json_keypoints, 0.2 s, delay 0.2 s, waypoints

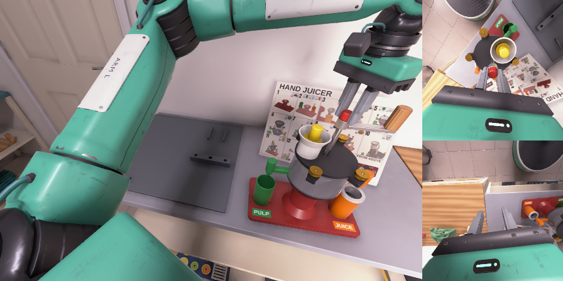R 544 -391 361, 0 0 -100, -50 87 0, 43. L 560 19 355, 1 0 -100, 57 82 0, 21. Base. Head 36 40. Camera 122 48 566, 62 45 -64, 59 -81 0
{"right": {"points": [544.6, -391.1, 481.0, 559.9, -418.1, 360.9, 528.9, -363.8, 361.0]}, "left": {"points": [559.0, 18.7, 474.8, 571.2, 35.4, 354.9, 548.2, 1.8, 354.8]}, "base": [0.0, 0.0, 0.000], "head": [0.630, 0.698]}

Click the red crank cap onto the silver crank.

{"right": {"points": [545.7, -390.8, 481.2, 560.9, -417.7, 361.1, 529.9, -363.4, 361.3]}, "left": {"points": [559.9, 17.9, 479.8, 569.9, 31.3, 360.0, 551.8, 5.3, 359.7]}, "base": [0.0, -0.1, 0.000], "head": [0.629, 0.698]}
